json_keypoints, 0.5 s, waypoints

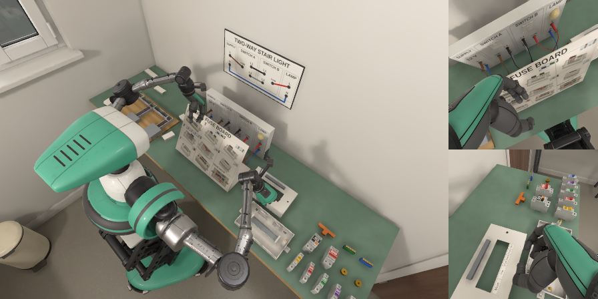R 452 -398 172, 46 24 -86, 0 -96 -26, 14, tips 17 27 106, 17 67 108, 6 44 74, -10 40 66, -22 39 60. L 433 55 321, -53 -25 -81, -84 0 54, 35, tips 15 -22 124, 23 -72 126, 6 -72 125, -10 -40 66, -21 -39 59. Base. Camera -54 -569 1146, 44 39 -80, 68 -73 2
{"right": {"points": [397.0, -426.6, 275.1, 452.4, -382.2, 176.9, 452.5, -414.6, 168.1], "thumb": [17.1, 26.8, 106.2], "index": [17.3, 67.1, 108.1], "middle": [6.1, 43.6, 73.9], "ring": [-9.8, 40.1, 65.8], "little": [-21.6, 39.0, 59.5]}, "left": {"points": [496.4, 85.1, 418.1, 410.2, 55.2, 335.5, 456.5, 55.4, 305.5], "thumb": [15.0, -21.6, 124.5], "index": [23.4, -71.8, 125.7], "middle": [6.1, -72.0, 124.9], "ring": [-9.9, -39.9, 65.8], "little": [-21.2, -39.5, 59.1]}, "base": [0.0, 0.0, 0.000]}

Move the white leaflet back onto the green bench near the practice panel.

{"done": true}
